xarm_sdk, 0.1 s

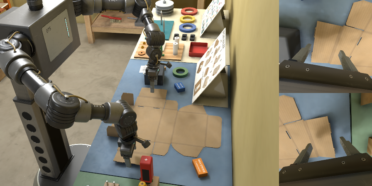R 552 -257 49, -2 14 -99, 10 -99 -14, 84. L 501 265 48, 2 -14 -99, 10 -98 14, 84. Base. Camera 939 -1105 1103, -29 74 -61, 95 32 -6
right.set_servo_cartesian([551.8, -256.7, 49.2, -172.1, 0.1, 5.8])
right.set_gripper_position(651)
left.set_servo_cartesian([501.0, 264.8, 48.1, 171.8, -0.1, 5.7])
left.set_gripper_position(652)
base.move(0.0, 0.0, 0.0)

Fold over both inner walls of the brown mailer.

right.set_servo_cartesian([551.7, -256.3, 49.0, -172.1, 0.1, 5.8])
left.set_servo_cartesian([500.7, 265.0, 48.1, 171.8, -0.1, 5.7])
base.move(-0.1, 0.0, 0.0)
